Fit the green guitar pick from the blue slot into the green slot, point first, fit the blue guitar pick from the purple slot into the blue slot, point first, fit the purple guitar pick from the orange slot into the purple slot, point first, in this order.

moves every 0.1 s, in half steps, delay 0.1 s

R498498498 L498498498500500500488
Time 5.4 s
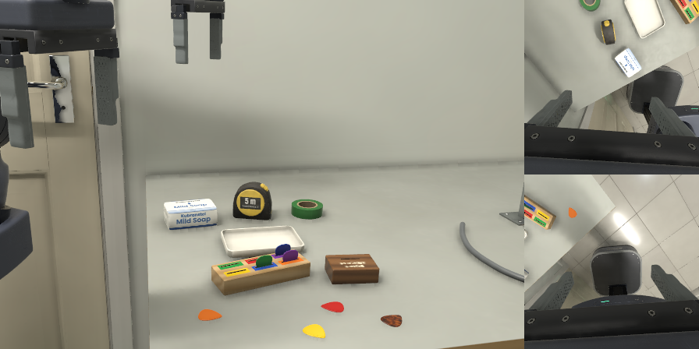C517 R456534383500600500460500408110e381469362 L478525494500600500460500408110e399467492

L503502486500496502500
L513510463500488504476
L524522441500482504500
L531532425500478506476
R496500500 L533538419500476508500
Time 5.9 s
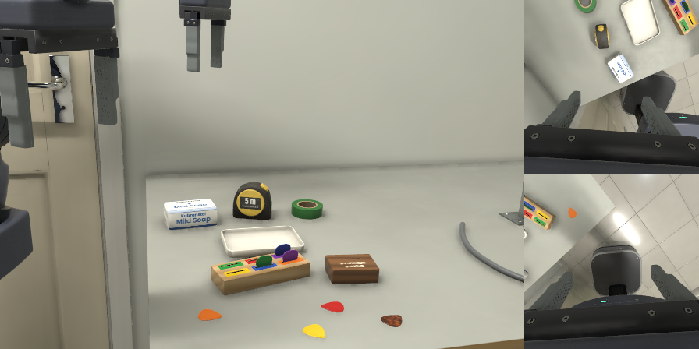C517 R456534383500600500460500408110e381469362 L482528484497600500470499405079e404467491

L533542417500474508488
L533544419498476506500
L533546419498476506488
L531546423500476506500
L531552421500476506488
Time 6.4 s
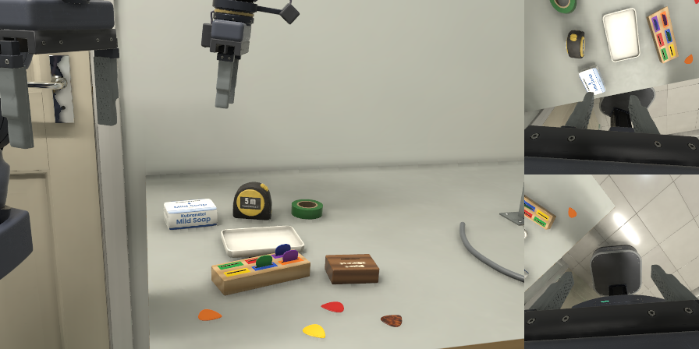C517 R456534383500600500460500408110e381469362 L492541462489599498493498400049e421471486

L531552425498476506500
L531554425498476506488
L529558427498476506500
L527562429498476506488
L526564435500476506500
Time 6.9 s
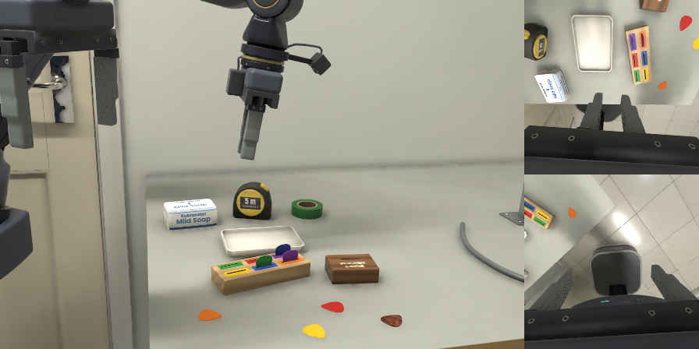C517 R456534383500600500460500408110e381469362 L501557441483598495516497401018e439479475

L526570435500476506500
L524572443498476506500
L518576451498478506500
L513570465500480506500
L505550482500482504500
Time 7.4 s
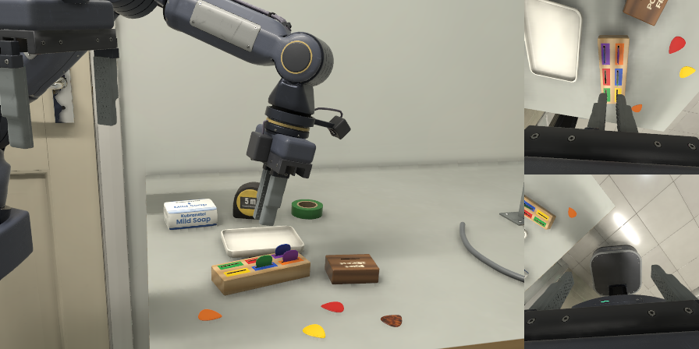C517 R456534383500600500460500408110e381469362 L508577426478597490538500407013e452492464

L500528494498488502500
hold
L498500500
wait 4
L496496500
hold
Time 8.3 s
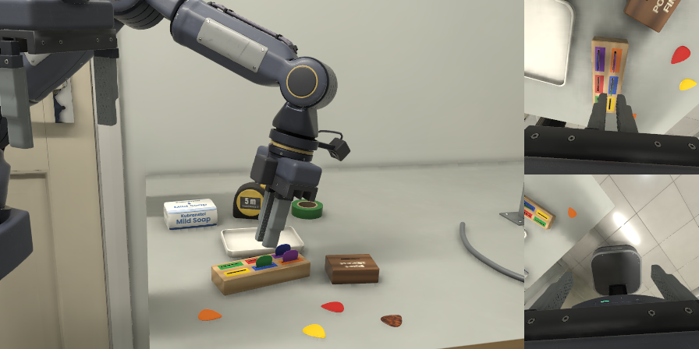C517 R456534383500600500460500408110e381469362 L508582424477597488544500410013e455496462

hold
L498502500
L496518500
L496532498502500500500
L496530498
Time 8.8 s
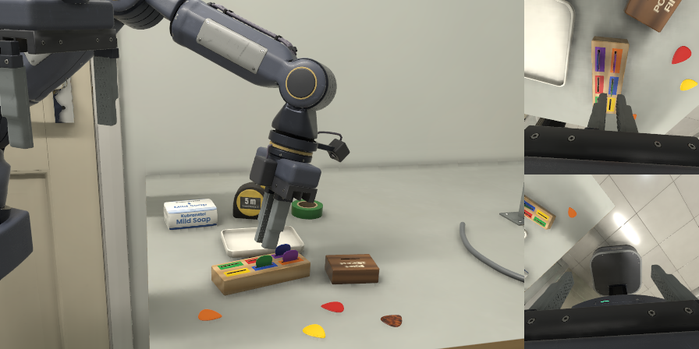C517 R456534383500600500460500408110e381469362 L508584425477597488544500410013e456497462

L498518498
L498506500
hold
L498498500
L498498500500500500487
hold
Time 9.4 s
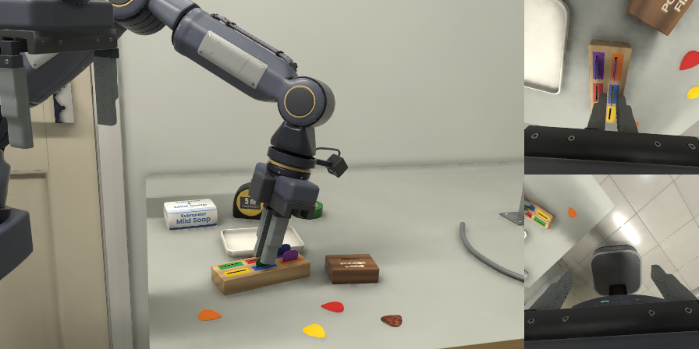C517 R456534383500600500460500408110e381469362 L508589424477597489544500410013e457498461

hold
hold
hold
hold
hold
hold
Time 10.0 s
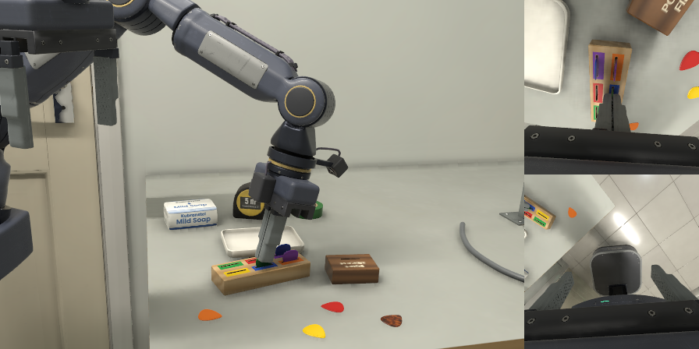C517 R456534383500600500460500408110e381469362 L508589424477597489544500410000e457498461

hold
L498490500
L498480500
L498474498
L496474498
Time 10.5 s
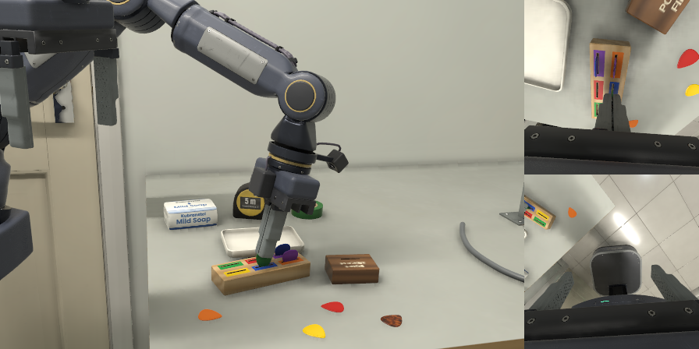C517 R456534383500600500460500408110e381469362 L508586424477597489544500410000e456498461

L488478500500500498500
L476484501502500496500
L460490500504500494500
L448494498504500492500
L450500498504500492500
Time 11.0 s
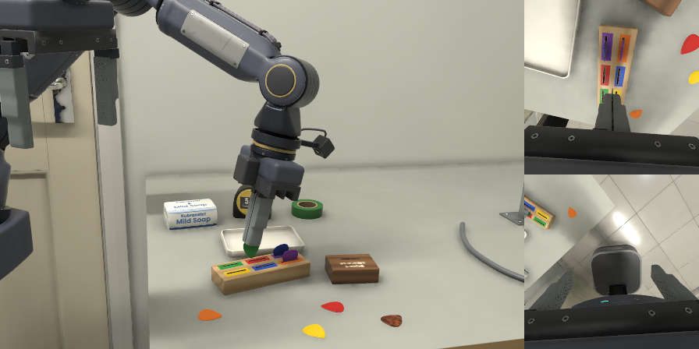C517 R456534383500600500460500408110e381469362 L502582424480598491544500410000e452491462

L462504499504500492500
L478508501
L490508500
L496506500
R498498500
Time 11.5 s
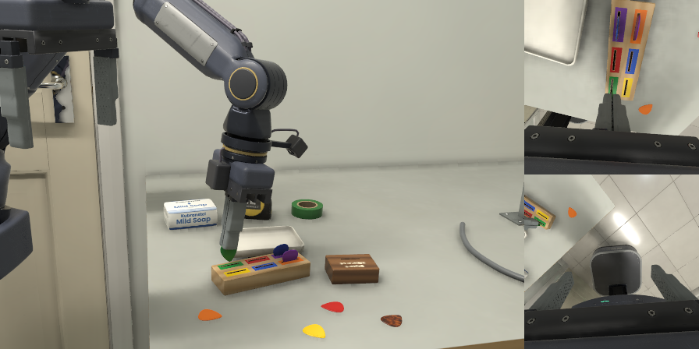C517 R456534383500600500460500408110e381469362 L495584424485599492544500410000e446485463

hold
hold
L498502500
L498506500500498500500
L496512500
L496516500
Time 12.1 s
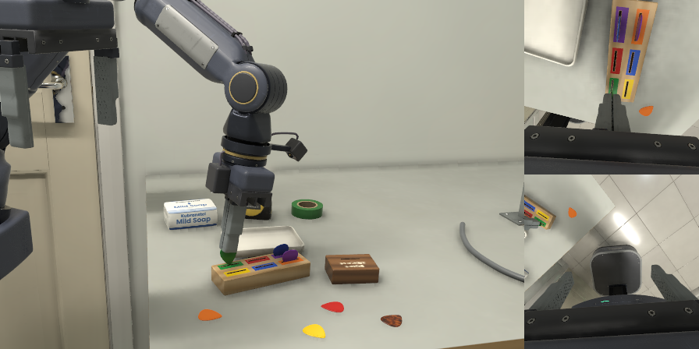C517 R456534383500600500460500408110e381469362 L495586424485598492545500411000e447486463

L498516500
L500512500
hold
L498500498
hold
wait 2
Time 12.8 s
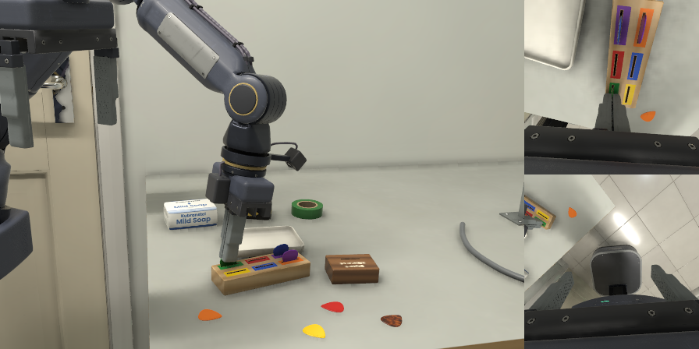C517 R456534383500600500460500408110e381469362 L495589424485599492545500411000e448487463

L498500500500500500512
hold
hold
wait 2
L498492500
L498484500
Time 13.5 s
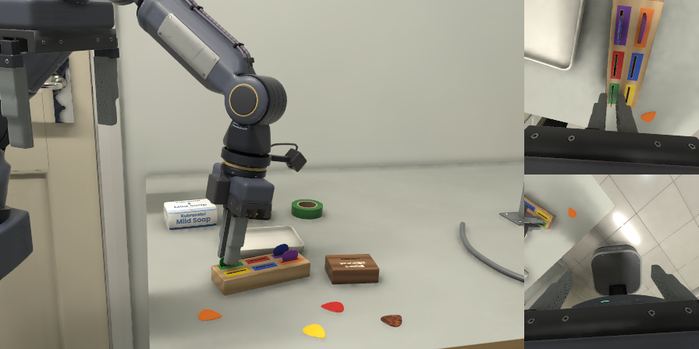C517 R456534383500600500460500408110e381469362 L495589424484598492545500411012e448487463

L500476500
L506472504498500500500
L527476513498502502500
L549484524496502506500
L563492532496500508500
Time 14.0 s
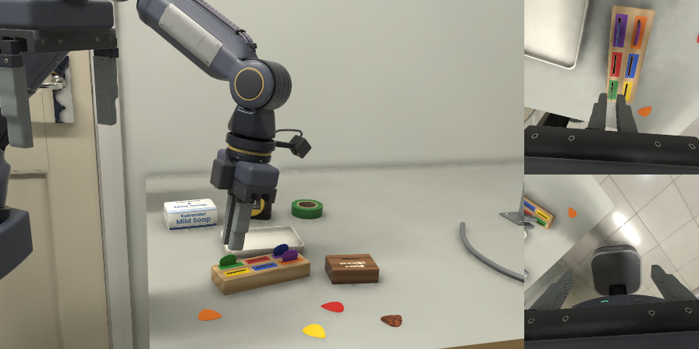C517 R456534383500600500460500408110e381469362 L498584426484598492545500410012e448487464

L567498537496500508500
L557502530496500506500
L541506520498500504500
L523508513
L508508504
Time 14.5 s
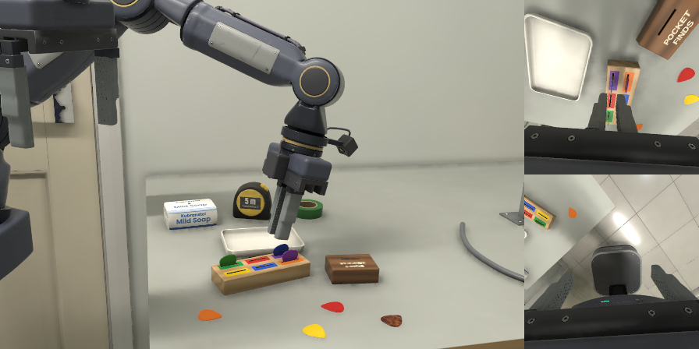C517 R456534383500600500460500408110e381469362 L514584434477597488544500410012e458499465

hold
L498500500
hold
hold
L496508498506500488500
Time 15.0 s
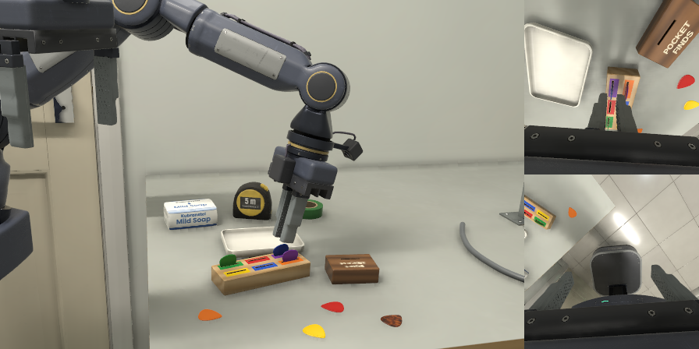C517 R456534383500600500460500408110e381469362 L515585434477597488544500410012e459501464

L494518498509500480500
L492516498509500482500
L494514498507500486500
L496508498504500492500
Le502502506
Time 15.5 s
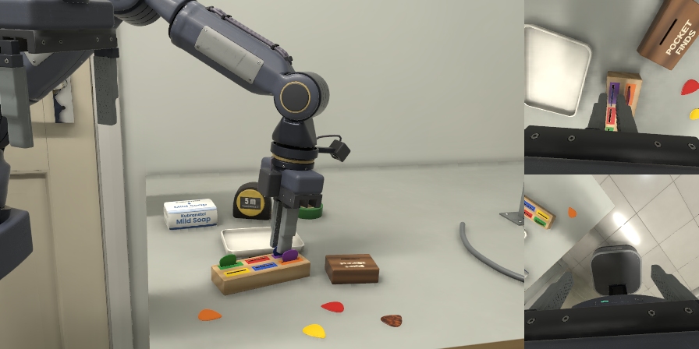C517 R456534383500600500460500408110e381469362 L514589434490599495544500410012e455495463

hold
L498498500500500500488
hold
hold
L498498500
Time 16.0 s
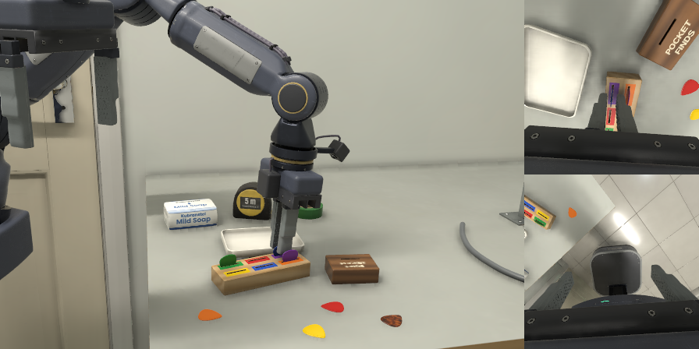C517 R456534383500600500460500408110e381469362 L514589434491599495544500410012e455495464

hold
hold
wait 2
L498490500
L498480500
L498474500
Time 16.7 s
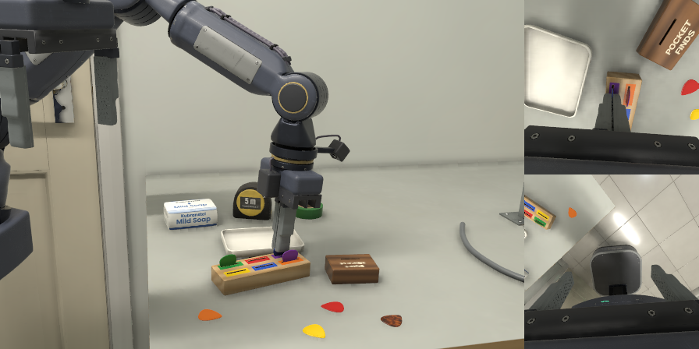C517 R456534383500600500460500408110e381469362 L514589434491599495544500410000e455495464

L498474498
L496468496
L492464492500500502500
L483474479498500504500
L475486467496500506500
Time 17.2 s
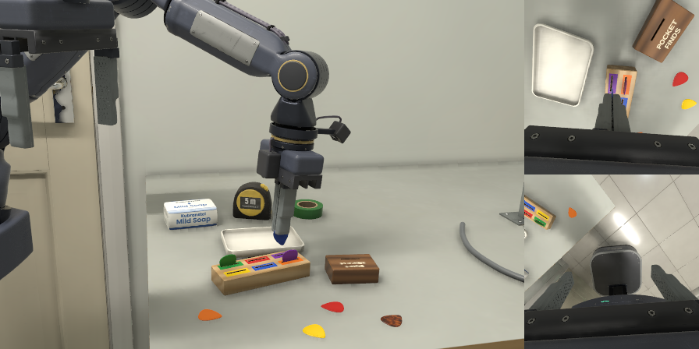C517 R456534383500600500460500408110e381469362 L514581433490599495544500410000e452492464

L471496463498500508500
L473504463498500506500
L481514473498500504500
L489520486
L494520496
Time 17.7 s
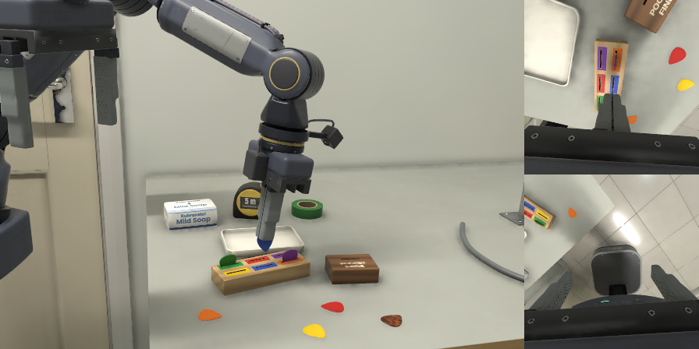C517 R456534383500600500460500408110e381469362 L508581424485599493544500410000e452492461

L496516500
L498508500
hold
hold
hold
L498500500498500500500
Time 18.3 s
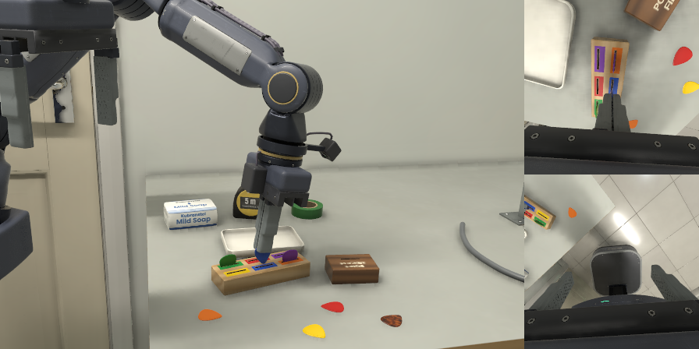C517 R456534383500600500460500408110e381469362 L507585424485599493544500410000e453493461

L498504500498498500500
L498512500
L498516500
L498516500
L498514500
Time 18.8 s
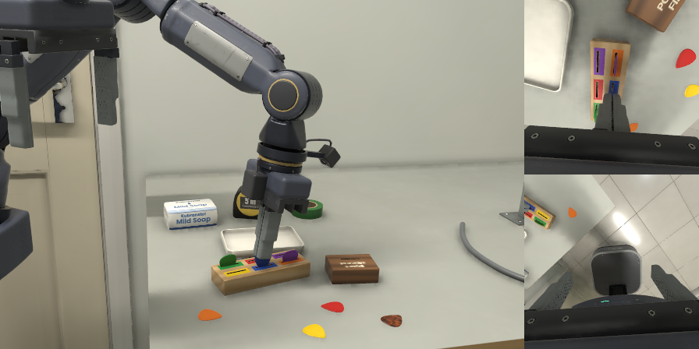C517 R456534383500600500460500408110e381469362 L507588424485598492545500411000e454494461

hold
L498500500
L498500500
hold
L498500500500500500512
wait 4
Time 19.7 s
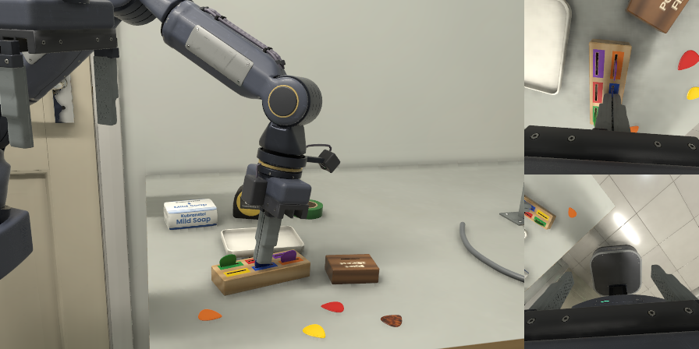C517 R456534383500600500460500408110e381469362 L507589424485598492545499411003e454495461

hold
L498496500
L498490500
L498482500
L500474500
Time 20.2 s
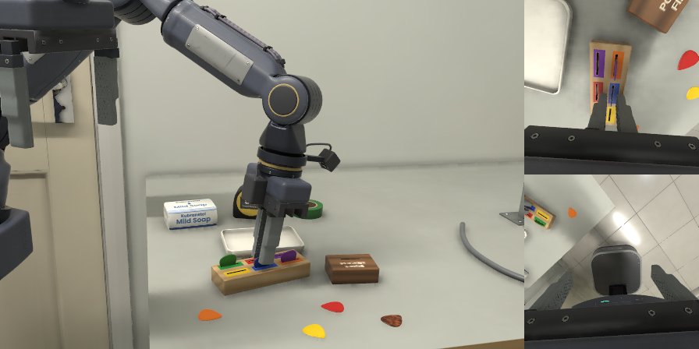C517 R456534383500600500460500408110e381469362 L507588424485598492545500411012e454495461

L504472502500500502500
L518478509498500504500
L533488517496502508500
L541498520496502510500
L541502520496500508500
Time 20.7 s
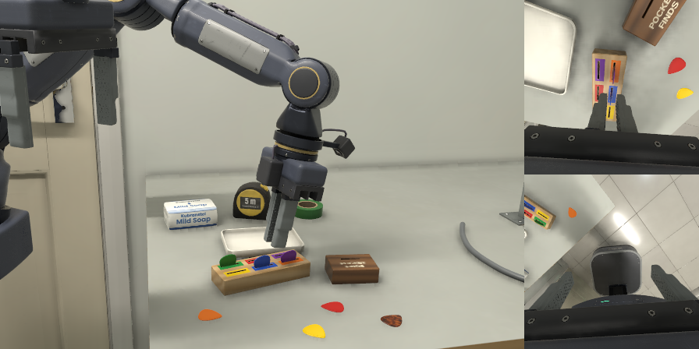C517 R456534383500600500460500408110e381469362 L513583427480597490544500410012e456497461

L525506513498500504500
L506508506498500502500
L500504500
hold
hold
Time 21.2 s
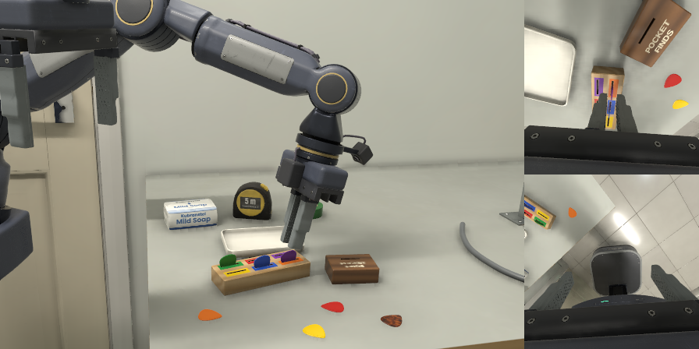C517 R456534383500600500460500408110e381469362 L518585429476596488544500410012e461505461

hold
L496508498508500488500
L492518498511500478500
L492518496509500480500
L496514500507500486500
hold
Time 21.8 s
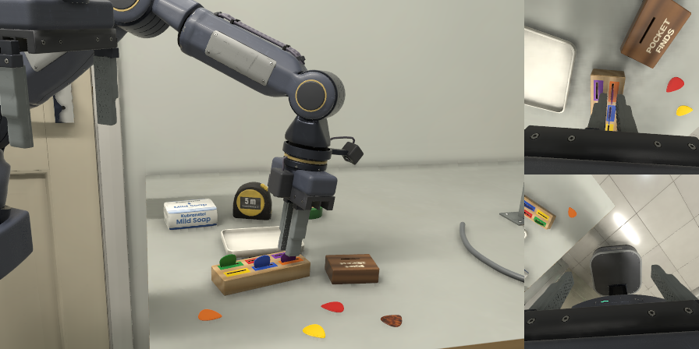C517 R456534383500600500460500408110e381469362 L517588429486599493544500410012e457499460

L496500498
hold
L498498500500500500488
hold
hold
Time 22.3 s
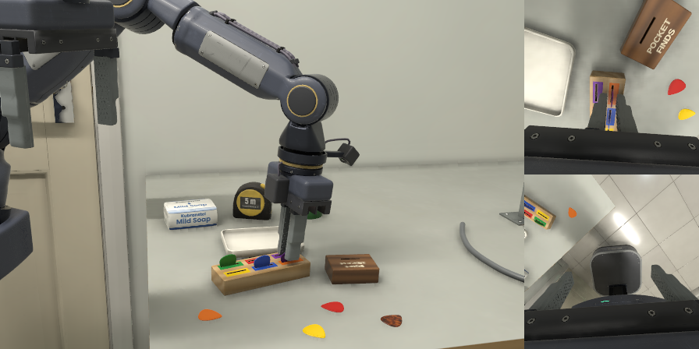C517 R456534383500600500460500408110e381469362 L517589429491599496544500410012e457498460

hold
hold
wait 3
L498490498
L498480498
L498474500
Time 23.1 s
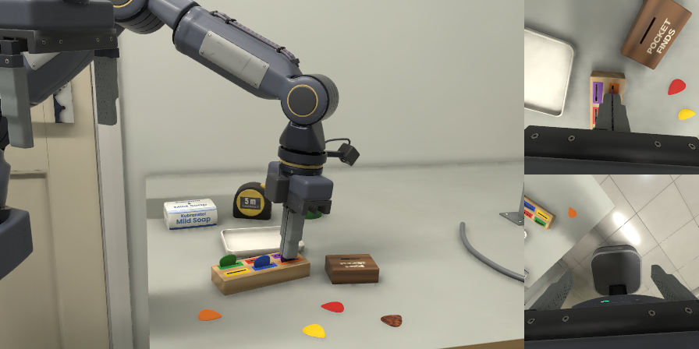C517 R456534383500600500460500408110e381469362 L517589429491599496544500410000e457498460

L496474502
L494478506498500502500
L493486514498500504500
L489494522496500506500
L487498525494500508500
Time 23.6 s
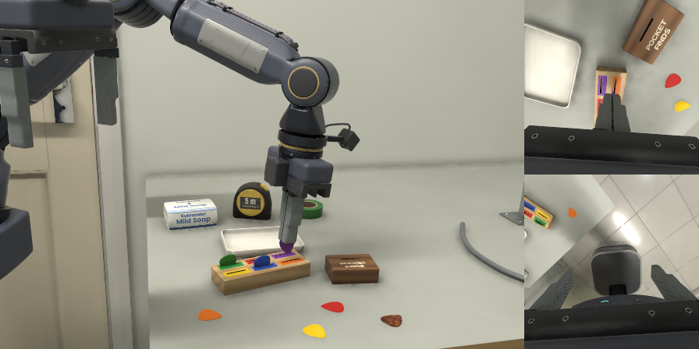C517 R456534383500600500460500408110e381469362 L516583430489599495544500410000e455496461

L491504518
L494508506
L496506500500498502500
hold
L498498500500500500500
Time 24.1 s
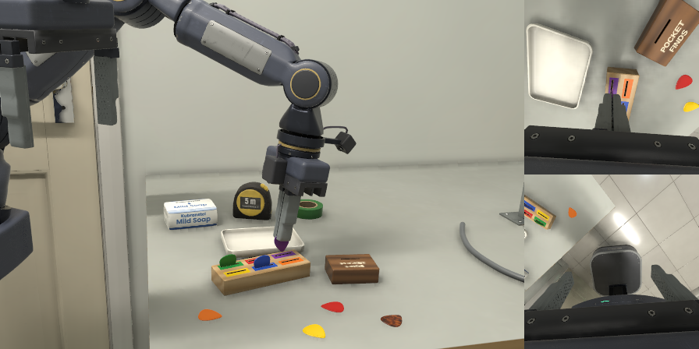C517 R456534383500600500460500408110e381469362 L515585434485599492545500411000e456496464

hold
hold
L498502500
L498506500500502500500
L498512500
L498516498
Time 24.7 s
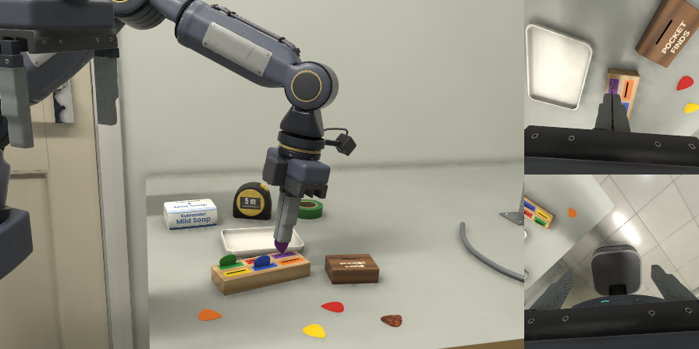C517 R456534383500600500460500408110e381469362 L515586434485599492544500410000e456497464

L496516500
L498512500
L498506500
hold
hold
